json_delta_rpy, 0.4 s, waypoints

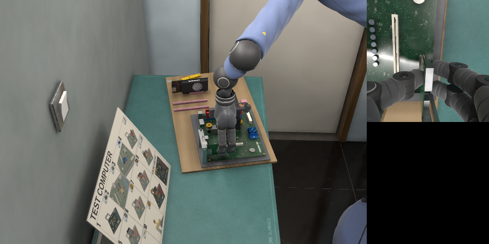R 818 151 878, -1 11 -99, -20 97 11, 6, tips 0 -15 175, 15 13 177, -15 13 177. Base. Camera 830 1218 1939, 8 -74 -67, -100 -9 -3

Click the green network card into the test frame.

{"arm": {"position": {"x": -0.4, "y": -1.1, "z": -11.3}, "rotation": {"roll": 0.1, "pitch": 0.1, "yaw": 0.0}, "grip": 0.00, "thumb": {"thumb_x": 0.0, "thumb_y": 34.4, "thumb_z": -19.8}, "index": {"index_x": 0.0, "index_y": -28.1, "index_z": -14.0}, "middle": {"middle_x": 0.0, "middle_y": -29.0, "middle_z": -14.9}}, "base": {"forward": 0.0, "left": -0.1, "turn_left": 0.0}}
